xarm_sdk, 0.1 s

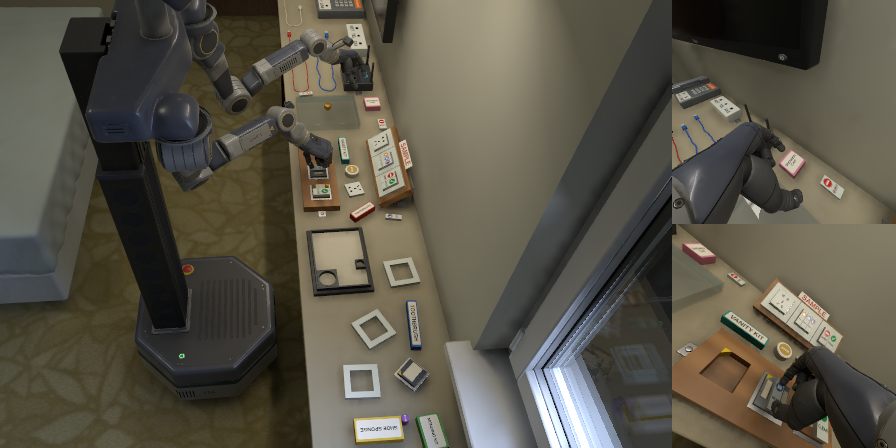R 409 154 58, 1 2 -100, 100 0 1, 13, tips 13 26 124, 15 65 125, 6 44 74, -10 40 66, -22 39 59. L 574 465 152, 47 -27 -84, -50 -86 0, 40, tips 15 -9 125, 15 -84 126, 6 -44 75, -10 -40 66, -22 -39 60. Base. Camera 252 -1131 1327, 11 63 -77, 99 -11 6
right.set_servo_cartesian([409.5, 154.4, 58.3, 179.5, -1.1, 90.0])
right.set_gripper_position(117)
right.move_thumb(13.5, 26.2, 123.9)
right.move_index(15.0, 65.2, 125.0)
right.move_middle(6.5, 43.6, 74.4)
right.move_ring(-9.8, 39.9, 66.0)
right.move_little(-21.5, 39.1, 59.4)
left.set_servo_cartesian([574.3, 464.5, 151.7, -179.8, -32.8, -30.3])
left.set_gripper_position(356)
left.move_thumb(14.9, -9.0, 124.5)
left.move_index(15.3, -84.5, 125.8)
left.move_middle(6.4, -43.9, 74.5)
left.move_ring(-9.8, -40.1, 66.2)
left.move_little(-21.6, -38.9, 59.7)
base.move(0.0, 0.0, 0.0)

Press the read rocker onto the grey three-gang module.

right.set_servo_cartesian([407.9, 153.3, 42.1, 180.0, -0.5, 90.0])
right.set_gripper_position(178)
right.move_thumb(17.5, 22.1, 124.9)
right.move_index(15.0, 75.2, 125.9)
right.move_middle(6.4, 43.5, 74.4)
right.move_ring(-10.1, 40.0, 66.4)
right.move_little(-21.3, 38.9, 60.0)
left.set_servo_cartesian([575.6, 465.5, 150.8, -180.0, -32.7, -30.2])
left.set_gripper_position(358)
left.move_thumb(15.0, -8.8, 124.7)
left.move_index(15.3, -85.1, 125.8)
left.move_middle(6.4, -43.4, 73.8)
left.move_ring(-9.9, -40.4, 65.7)
left.move_little(-21.3, -39.3, 59.0)
base.move(0.1, -0.1, 0.0)
